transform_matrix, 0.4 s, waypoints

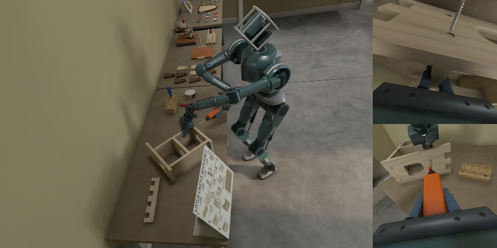R 407 5 107, 88 18 -44, 20 -98 0, 42. L 695 66 106, 49 10 -87, -20 98 0, 18. Base. Camera 987 1311 1386, -19 -71 -68, -90 41 -17
right matrix: 0.430 0.202 0.880 0.407 0.086 -0.979 0.182 0.005 0.899 -0.002 -0.438 0.107; gripper: 0.042
left matrix: -0.847 -0.204 0.490 0.695 -0.177 0.979 0.102 0.066 -0.500 0.000 -0.866 0.106; gripper: 0.018
base: 0.000 0.000 0.000

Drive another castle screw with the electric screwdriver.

right matrix: 0.424 0.202 0.883 0.409 0.091 -0.979 0.181 0.006 0.901 0.004 -0.433 0.107; gripper: 0.032
left matrix: -0.846 -0.209 0.490 0.695 -0.182 0.978 0.104 0.066 -0.501 -0.001 -0.865 0.106; gripper: 0.000
